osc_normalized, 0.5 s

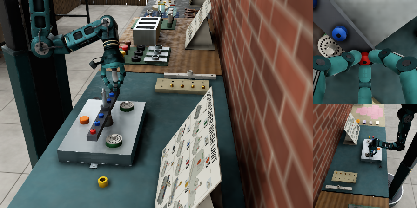R 270 123 930, 0 0 -100, -84 55 0, 13, tips 0 -15 153, 13 7 153, -12 7 152. Base. Camera 1200 -617 1504, -60 64 -49, 73 68 0

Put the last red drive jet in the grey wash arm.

[0.001, -0.001, 0.006, 0.000, 0.000, 0.000, 0.80, -0.006, -0.070, 0.031, 0.076, 0.063, 0.045, -0.059, 0.033, 0.027, 0.000, 0.000, 0.000]
